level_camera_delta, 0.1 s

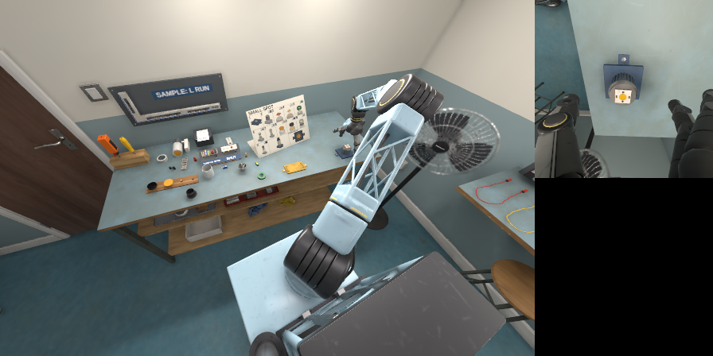R 522 763 883, 14 99 4, -29 0 96, 152, tips 0 -89 177, 30 124 157, 0 89 178, -30 124 157. Base. Camera 857, 0 79 62, 100 0 0

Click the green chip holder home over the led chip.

Rt500497499i500500500m500500500r500500500 B500500500
